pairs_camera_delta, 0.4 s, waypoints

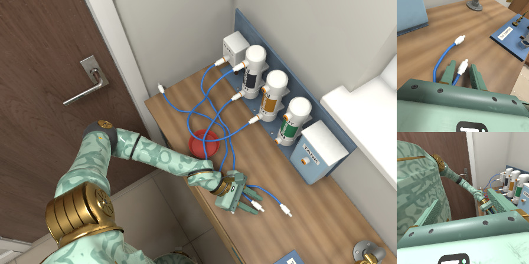R 144 350 643, -60 -69 40, 79 -59 17, 110. L 172 219 1080, 80 49 34, -38 86 -34, 34. Base. Camera 1103, -6 -39 -92

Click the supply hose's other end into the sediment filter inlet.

R: position x=+1 y=+0 z=+0 | L: position x=+0 y=+0 z=+1 grip=-34 | base forward=+0 left=+0 turn_left=+0.0
